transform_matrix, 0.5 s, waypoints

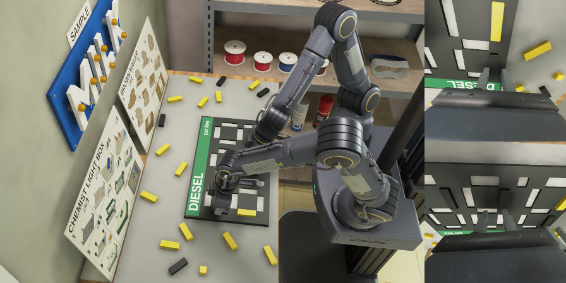R 418 11 948, 31 3 -95, -11 99 -1, 32. L 496 197 941, 14 0 -99, 0 100 0, 28. Base. Camera 452 813 2008, 7 -63 -77, -99 -11 1
right matrix: -0.943 -0.115 0.312 0.418 -0.111 0.993 0.029 0.011 -0.313 -0.007 -0.950 0.948; gripper: 0.032
left matrix: -0.991 0.001 0.137 0.496 0.001 1.000 -0.001 0.197 -0.137 0.000 -0.991 0.941; gripper: 0.028
base: 0.000 0.000 0.000

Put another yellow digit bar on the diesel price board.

right matrix: -0.789 -0.601 0.124 0.523 -0.594 0.799 0.089 -0.160 -0.153 -0.003 -0.988 0.954
left matrix: -0.997 0.026 0.069 0.571 0.026 1.000 0.002 0.266 -0.069 0.004 -0.998 0.955; gripper: 0.032
